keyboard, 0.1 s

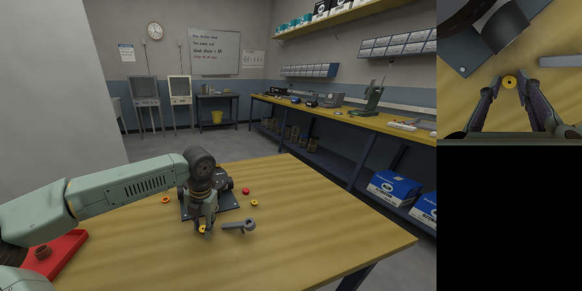R -50 447 332, 0 100 0, 92 0 -40, 33. Base. Camera 468, 0 43 90, 100 0 0

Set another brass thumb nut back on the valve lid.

> x14
